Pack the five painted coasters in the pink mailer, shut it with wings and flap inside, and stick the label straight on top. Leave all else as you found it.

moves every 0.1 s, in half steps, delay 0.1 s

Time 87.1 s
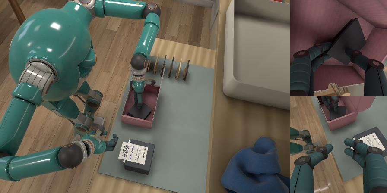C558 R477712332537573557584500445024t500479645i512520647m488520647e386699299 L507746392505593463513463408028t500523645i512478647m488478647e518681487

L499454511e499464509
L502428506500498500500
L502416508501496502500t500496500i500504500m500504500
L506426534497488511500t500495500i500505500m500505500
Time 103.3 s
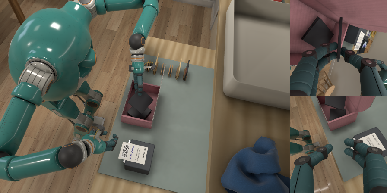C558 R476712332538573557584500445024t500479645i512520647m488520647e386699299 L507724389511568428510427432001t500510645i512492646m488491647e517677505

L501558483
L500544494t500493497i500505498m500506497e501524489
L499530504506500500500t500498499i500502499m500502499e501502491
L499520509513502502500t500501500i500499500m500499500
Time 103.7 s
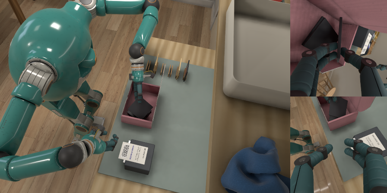C558 R476712332538573557584500445024t500479645i512520647m488520647e386699299 L507733388511571430510429430003t500510645i512491647m488491647e518683502

L499514509518500503500t500502500i500498500m500498500
L501510508520500502500t500503500i500497500m500497500
L501516508527500504500t500504500i500496500m500496500
L501522508533500504500t500511500i500490500m500489500
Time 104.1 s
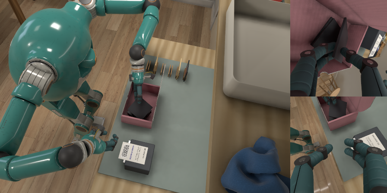C558 R476712332538573557584500445024t500479645i512520647m488520647e386699299 L507736390509580441512440421009t500513645i512488647m488488647e518679497

L499526509533500504500t500509500m500491500
L499528509528500504500
L501524508524500503500
L499520511520498502500
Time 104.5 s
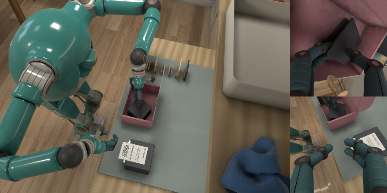C558 R477712332537573557584500445024t500479645i512520647m488520647e386699299 L507743393506592461513460409026t500522645i512479647m488479647e518676488

L498514513511498503500
L497502516504500501500
L500466513e497472509
L502430508500500500500t500496500i500505500m500505500
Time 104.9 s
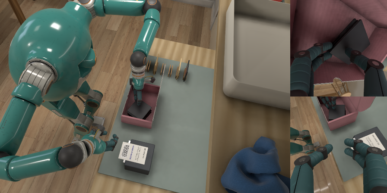C558 R477712332537573557584500445024t500479645i512520647m488520647e386699299 L506741396506593464514464408027t500522645i512479647m488479647e518673488

L504418518499494504500t500497499i500503499m500503499
L508428539497488511500t500494498i500505498m500506498
L519442572494478521500t500499500i500501500m500501500
L524458602490468528500t500497500i500503500m500503500
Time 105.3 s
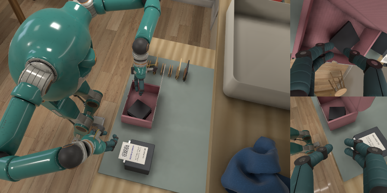C558 R476712332538573557584500445024t500479645i512520647m488520647e386699299 L509725407500592462529463412018t500518645i512483646m488483646e517666500

L527468617489462533500t500500501i500500501m500500501e466498639
L529472619489462533500t500499500i500501500m500502500e452496635
L537476610489464531500t500501500i500499500m500499500
L547482601490466528500t500501500
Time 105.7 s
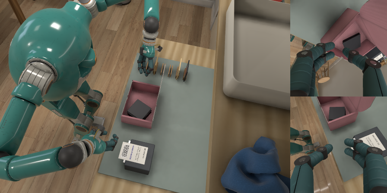C558 R476712332538573557584500445024t500479645i512520647m488520647e386699299 L515719429492588454556466425016t500517645i512484646m488484646e507666529

L563492585492468528500m500499500
L577502572492470528500
L592510557491472526500
L601518546493472523500
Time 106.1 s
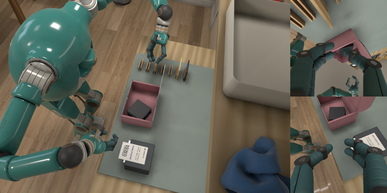C558 R476712332538573557584500445024t500479645i512520647m488520647e386699299 L531719445485582445578475442018t500518645i512483646m488483646e501669541

L607522540494472521500
L608524537494474521500e521522474
L608524537494474521500
L608522537494472521500
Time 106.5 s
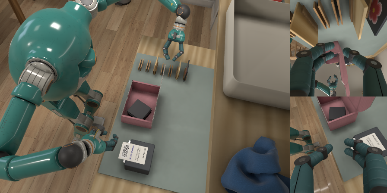C558 R476711332538573557584499445024t500479645i512520647m488520647e386699299 L554723452483577438590487459018t500518645i512483646m488483646e505675535

L602522537494474521500
L592518534495476516500
L569512524495482512500
L547508515498488507500
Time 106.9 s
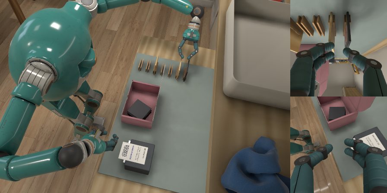C558 R477712332538573557584500445024t500479645i512520647m488520647e386699299 L573727459484571432597498475018t500518645i512483646m488483646e512682524

L523504507499494504500
hold
hold
hold
